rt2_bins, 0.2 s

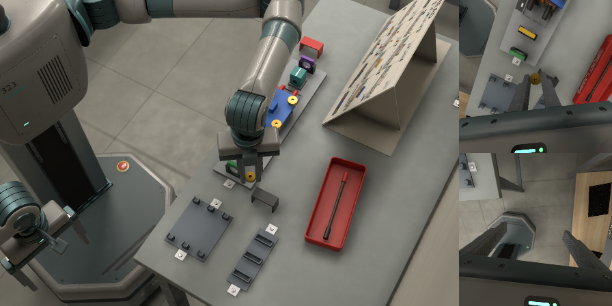R 436 -222 1024, 0 0 -100, 0 -100 0, 128. L 575 217 970, 1 0 -100, 66 75 1, 24. Base. Camera 1054 -260 2198, -39 34 -86, 72 69 -5

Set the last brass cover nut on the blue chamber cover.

0 128 128 128 128 128 128 0 104 155 128 129 128 212 230 128 128 128
